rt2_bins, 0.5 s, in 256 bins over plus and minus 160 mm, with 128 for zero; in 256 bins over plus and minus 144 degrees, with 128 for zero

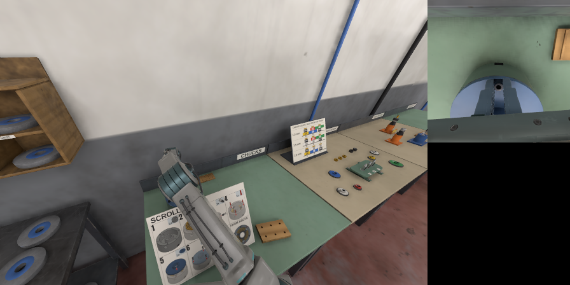R 641 324 90, 0 0 -100, 41 -91 0, 12. Base. Camera 13 144 773, 85 -6 -53, -7 -100 0

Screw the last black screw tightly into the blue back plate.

0 128 128 127 128 128 128 192 128 128 128
